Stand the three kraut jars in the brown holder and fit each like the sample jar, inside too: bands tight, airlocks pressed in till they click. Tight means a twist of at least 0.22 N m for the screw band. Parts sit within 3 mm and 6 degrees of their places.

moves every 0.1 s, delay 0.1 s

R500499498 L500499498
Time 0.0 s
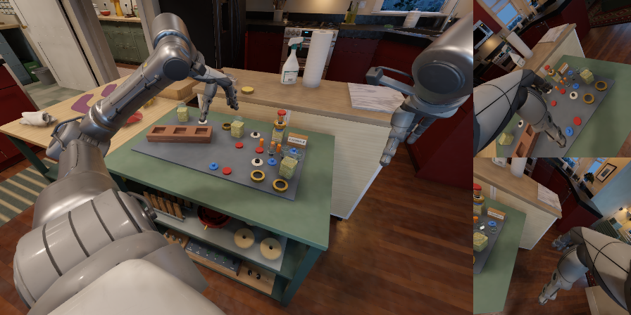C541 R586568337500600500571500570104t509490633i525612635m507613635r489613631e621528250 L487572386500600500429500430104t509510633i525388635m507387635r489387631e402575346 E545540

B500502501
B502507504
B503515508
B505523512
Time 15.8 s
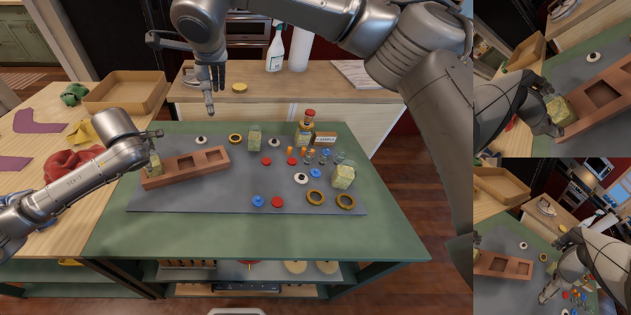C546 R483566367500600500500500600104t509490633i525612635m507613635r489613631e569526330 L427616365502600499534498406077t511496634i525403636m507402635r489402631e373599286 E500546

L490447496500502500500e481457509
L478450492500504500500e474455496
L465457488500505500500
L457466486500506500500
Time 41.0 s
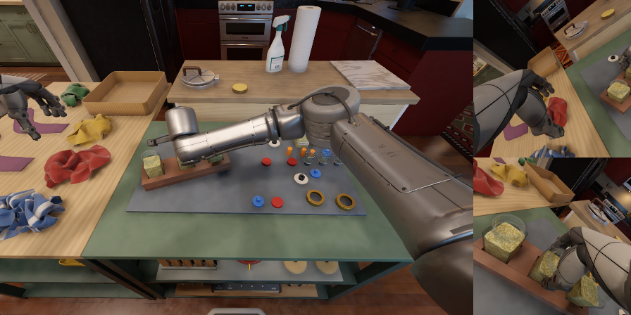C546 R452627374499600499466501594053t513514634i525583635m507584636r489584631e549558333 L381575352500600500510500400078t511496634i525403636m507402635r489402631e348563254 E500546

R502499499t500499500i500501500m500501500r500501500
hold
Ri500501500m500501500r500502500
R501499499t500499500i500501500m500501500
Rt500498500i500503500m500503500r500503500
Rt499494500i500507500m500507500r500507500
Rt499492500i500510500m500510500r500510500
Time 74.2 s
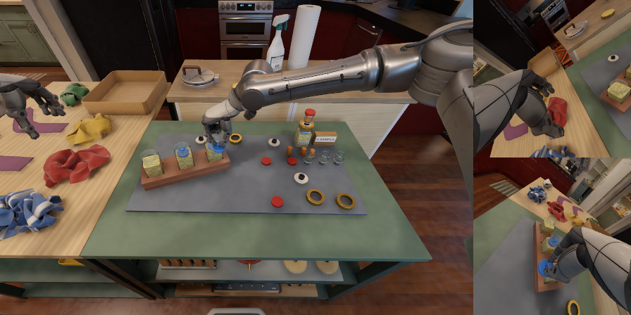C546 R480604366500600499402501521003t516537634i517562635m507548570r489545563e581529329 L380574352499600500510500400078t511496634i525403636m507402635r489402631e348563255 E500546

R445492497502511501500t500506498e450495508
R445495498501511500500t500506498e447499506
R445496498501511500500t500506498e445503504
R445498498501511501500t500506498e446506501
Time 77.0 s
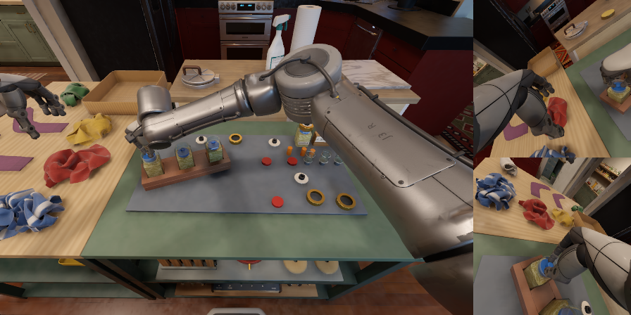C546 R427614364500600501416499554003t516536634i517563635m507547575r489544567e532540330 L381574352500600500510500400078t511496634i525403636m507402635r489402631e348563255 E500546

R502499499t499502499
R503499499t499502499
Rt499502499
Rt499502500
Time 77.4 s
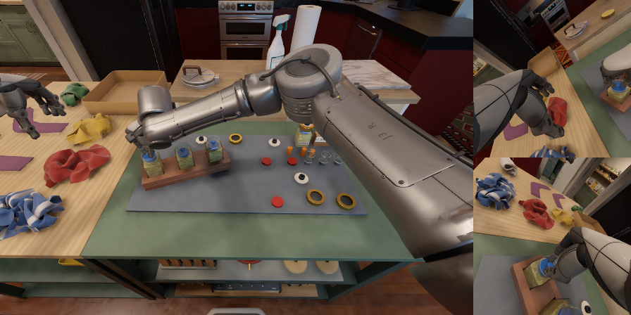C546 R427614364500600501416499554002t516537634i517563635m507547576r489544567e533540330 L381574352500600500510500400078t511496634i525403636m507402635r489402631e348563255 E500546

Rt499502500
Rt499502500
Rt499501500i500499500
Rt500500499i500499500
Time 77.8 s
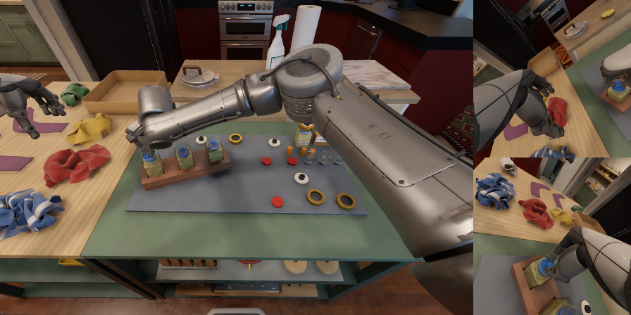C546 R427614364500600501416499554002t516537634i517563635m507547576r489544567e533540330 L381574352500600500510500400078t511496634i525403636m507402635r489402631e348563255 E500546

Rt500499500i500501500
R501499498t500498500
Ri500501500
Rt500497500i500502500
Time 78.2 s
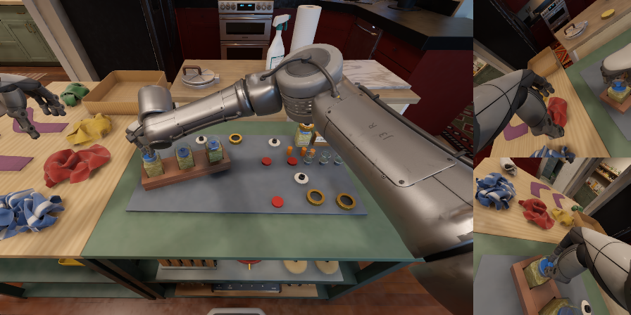C546 R427614364500600501416499554003t516537634i517564635m507547576r489544567e533540330 L381574352500600500510500400078t511496634i525403636m507402635r489402631e348563255 E500546

Rt499495500i499503500
Ri499504500
Rt499494501
Rt499494501i499505500
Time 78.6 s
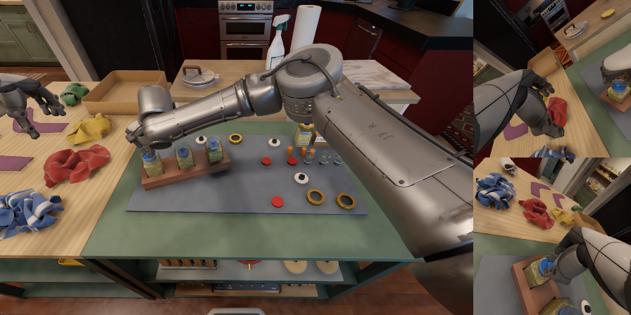C546 R427614364500600501416500554004t516536633i517564635m507547576r489544567e533540330 L381574351500600500510500400078t511496634i525403636m507402635r489402631e348563255 E500546

R502494499t498490501i499509500
R502487499t498488501i499511501m500500502r500499502
R508476499500501500500t498488501i499510501r500499504e504481499
R516466498t499494501i500502501m500500502
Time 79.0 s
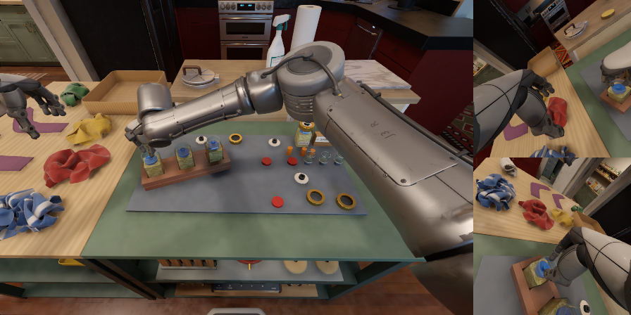C546 R427611364500600500416500554017t515527634i516574635m507547577r490544568e534536330 L381574351500600500510500400078t511496634i525403636m507402635r489402631e348563255 E500546

R530467498500502500500t500502500i500498500m500500502
R545479498500504500500t501505500i500496500m500500502r500500501
R556491499499505500500m500500502
R559497499499505499500e551492502
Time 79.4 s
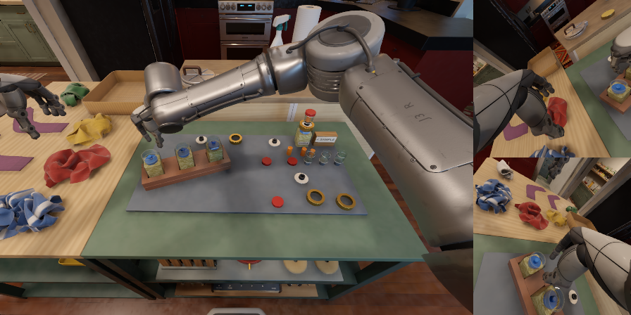C546 R441600364499600501419499558016t515527634i516573635m507547579r489543571e551528332 L381574352500600500510500400078t511496634i525403636m507402635r489402631e348563255 E500546

R558501498499505499500t500501500e550493499
R557502498500505499500
R558505498499505499500
R558510498499504499500
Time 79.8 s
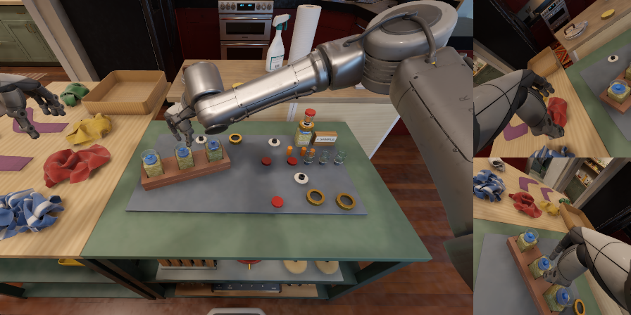C546 R465600364500600502423499564015t515529634i516572635m507547580r489543571e573527330 L380574352500600500510500400078t511496634i525403636m507402635r489402631e348563255 E500546

R557515499499504500500e546509492
R556518499499505500500e544511490
R555519498499505500500e545511487
R555520498500504499500
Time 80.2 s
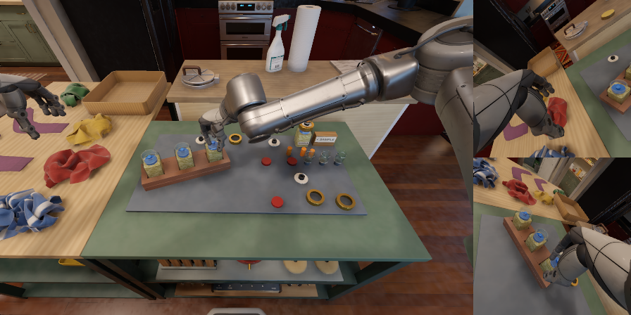C546 R488607364499600501428499569015t515529634i516572635m507547580r489543571e593532326 L380574352500600500510500400078t511496634i525403636m507402635r489402631e347564255 E500546

R555519498500504499500
R554519498499505499500
R554519498499505500500
R554519499500505500500e537509477
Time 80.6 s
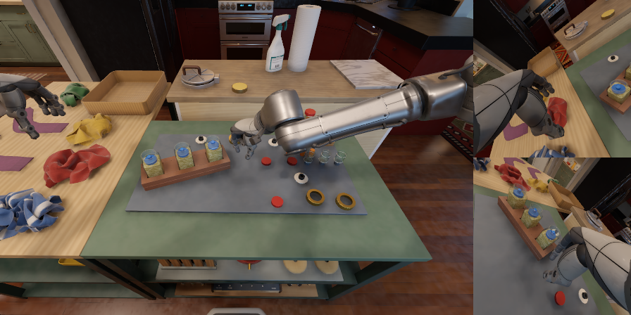C546 R510615363500600500432500574015t515529634i516572635m507547580r489543571e611537317 L380574352500600500510500400078t511496634i525403636m507402635r489402631e347563255 E500546

R555519499500504500500
R554519498500504500500
R554520498499505500500
R554519499500505499500
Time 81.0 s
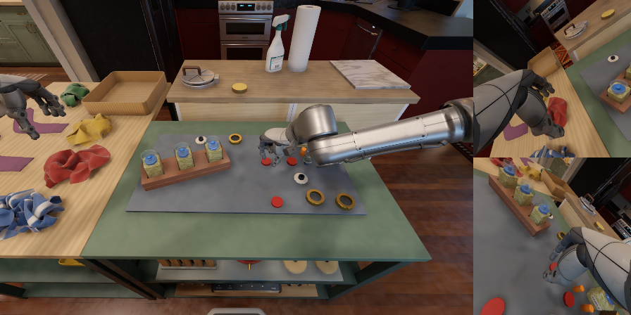C546 R533623363500600501437499578015t515529634i516572635m507547580r489543571e626541306 L380574352500600500510500400078t511496634i525403636m507402635r489402631e347564255 E500546

R553519499500504499500e523504475
R550518498500504500500e520503476
R542514499500504500500
R531510499500503500500
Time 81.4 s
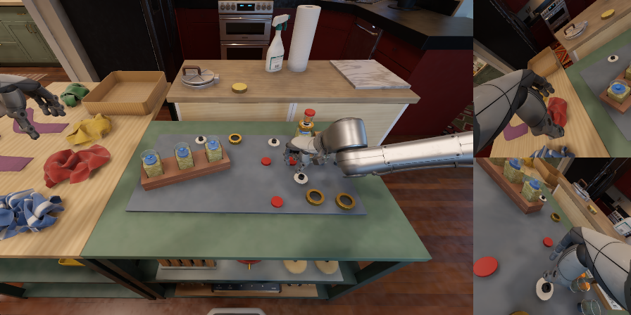C546 R554631363500600501442500582015t515529634i516572635m507547580r489543571e635543295 L380574352500600500510500400078t511496634i525403636m507402635r489402631e347563255 E500546

R518505499
hold
hold
R500499499
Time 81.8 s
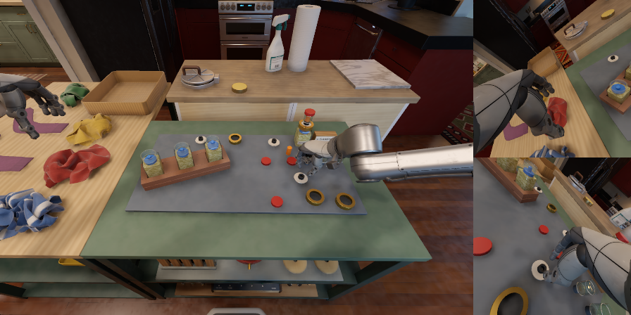C546 R561633363500600500444500583015t515529634i516572635m507547580r489543571e637543293 L380574352499600500510500400078t511496634i525403636m507402635r489402631e347563255 E500546

hold
hold
hold
R499500500
hold
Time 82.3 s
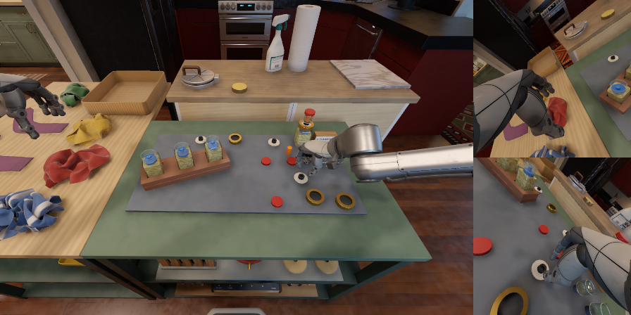C546 R560633363500600500444500583015t515529634i516572635m507547580r489543571e637543293 L380574352499600500510500400078t511496634i525403636m507402635r489402631e347563255 E500546

hold
hold
R500503498
R500507498
R500512499
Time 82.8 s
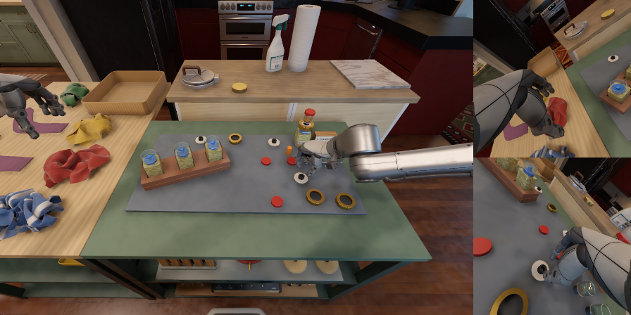C546 R560634363500600500444500583015t515529634i516572635m507547580r489543571e637545293 L380574352499600500510500400078t511496634i525403636m507402635r489402631e347563255 E500546

R500514499499501501500
R500513498
R501510498t500502500i500498500
R501505499t501505500i500495500
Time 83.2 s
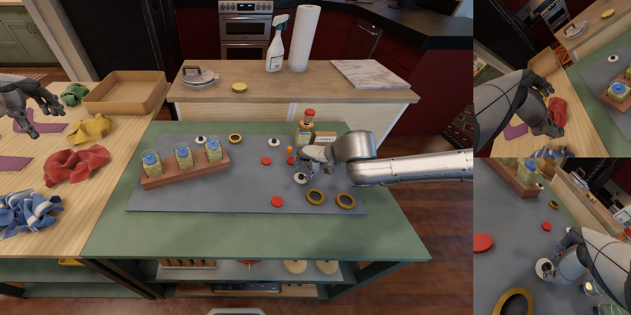C546 R560640363500600499444500583015t515529634i516572635m507547580r489543571e637549294 L380574352499600500510500400078t511496634i525403636m507402635r489402631e347563255 E500546

R500502499
Rt500501500i500499500
R500500499t500505499i500495499m500500499r500500499
Rt501507498i501493498m500500496r500500497
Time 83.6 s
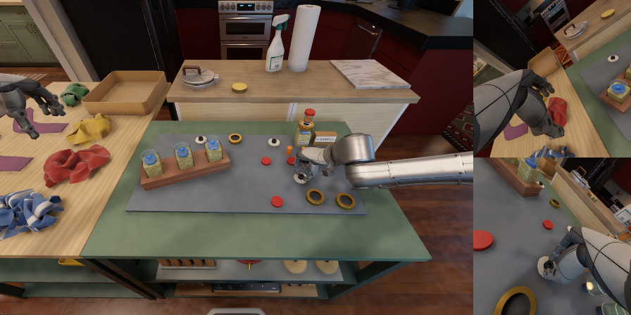C546 R560641363500600500444500583009t516532634i517569636m507547580r489543571e637550294 L380574352499600500510500400078t511496634i525403636m507402635r489402631e347563255 E500546

Rt501507498i501493498
Rt500507498i501493498m500500497r500500497
Rt500507498m500500497r500500497
R501498499t500507499m500500497r500500497
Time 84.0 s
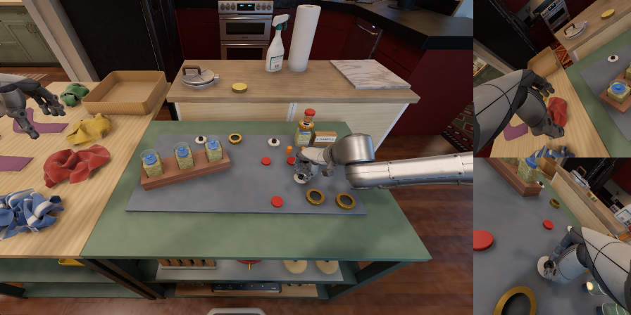C546 R560641363500600500444500583007t516534634i517567635m507547576r490543567e637550294 L380574352499600500510500400078t511496634i525403636m507402635r489402631e347563255 E500546

R501493499t500506499m500500497r500500497
R501487499t500507499m500500497r500501497
R500479499
R500473499t501507498m500501497
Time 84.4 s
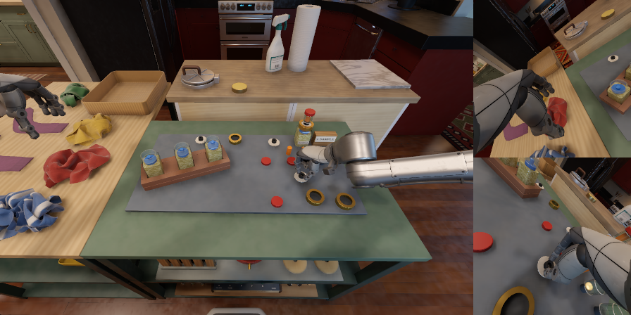C546 R560638363500600500444500583007t516534634i517567635m507547572r489544563e637546293 L380574352499600500510500400078t511496634i525403636m507402635r489402631e347563255 E500546

R500475499t500507498r500501499
R501482499e497484501
R500491499
hold
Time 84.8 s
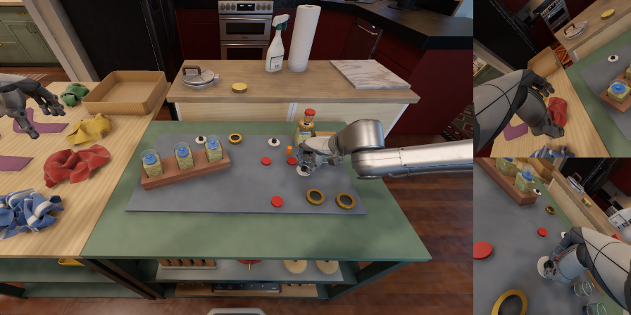C546 R560629363500600500444500583007t516534634i517567635m507548570r489545562e637539292 L380574352499600500510500400078t511496634i525403636m507402635r489402631e347563255 E500546

hold
R501499499
R500498499
R493496501
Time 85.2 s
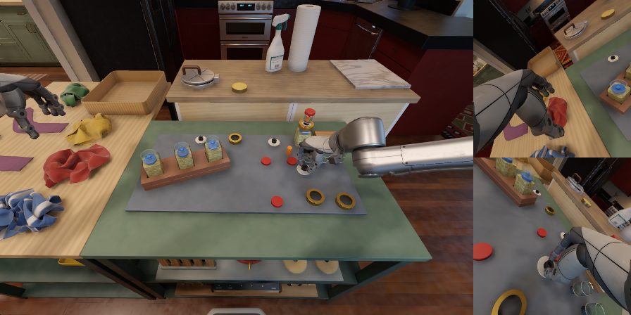C546 R560628363500600500444500583007t516534634i517567635m507548570r489545562e637539292 L380574352499600500510500400078t511496634i525403636m507402635r489402631e347563255 E500546

R484494503
R471489507
R461485510
R453482511
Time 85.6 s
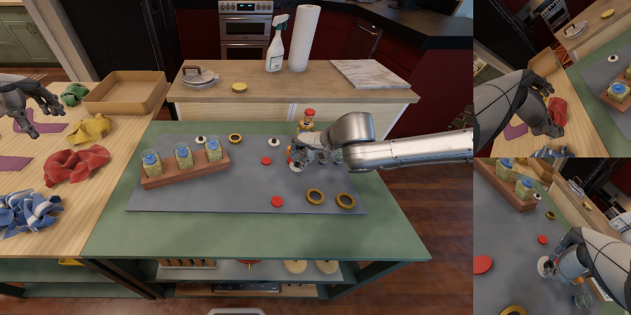C546 R551625365499600499444500583007t516534634i517567635m507548570r489545562e634539296 L380574352499600500510500400078t511496634i525403636m507402635r489402631e347563255 E500546

R450481511e466493534
R449481511
R449481512
R450481512
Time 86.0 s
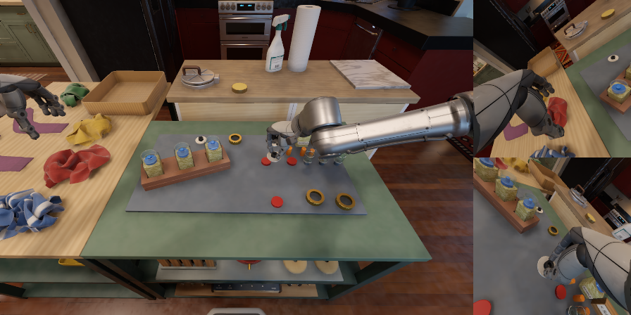C546 R528617371500600499444501583007t516534634i517567635m507548570r489545562e618537313 L380574352499600500510500400078t511496634i525403636m507402635r489402631e347563255 E500546

R449480512500500500500
R449480512e456488525
R450481512
R450482512
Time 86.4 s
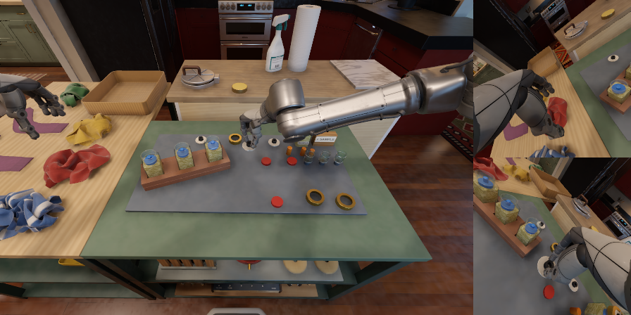C546 R509611376500600498444501583007t516534634i517567635m507548570r489545562e604533321 L380574352499600500510500400078t511496634i525403636m507402635r489402631e347563255 E500546

R450484512
R451489511e451497516
R455495510501500500500
R466500508
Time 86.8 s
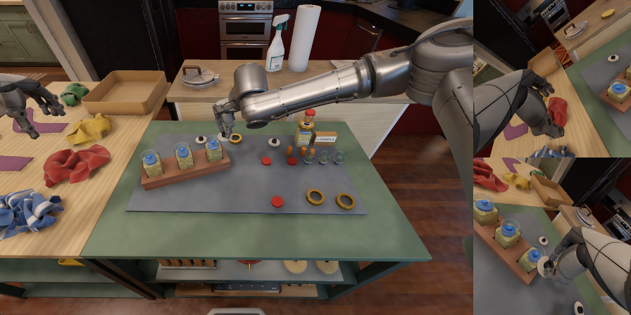C546 R485605382500600498444502583007t516534634i517567635m507548570r489545562e581530330 L380574352499600500510500400078t511496634i525403636m507402635r489402631e348563255 E500546

R478502505
R490502502
hold
R501499499500500500500
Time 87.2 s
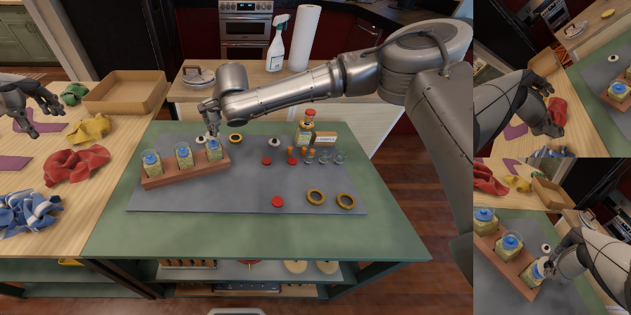C546 R479606383501600499444501583007t516534634i517567635m507548570r489545562e575532331 L380574351499600500510500400078t511496634i525403636m507402635r489402631e348563255 E500546

hold
hold
R501504499
R500510498501500501500
